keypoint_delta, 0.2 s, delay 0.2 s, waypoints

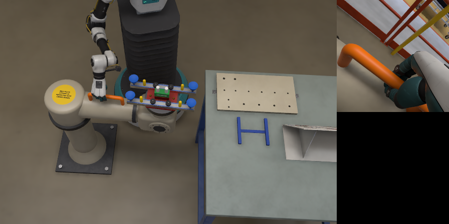R -314 1740 1014, 0 100 0, -3 0 -100, 0, tips 17 41 122, 23 50 124, 5 39 118, -10 43 55, -22 42 51. Base. Camera 2524, 2 88 47, 100 -2 0

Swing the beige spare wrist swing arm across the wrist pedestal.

R497497480501500502500501502t503532482i495483492m500497498r501499501l501499502 B500500500
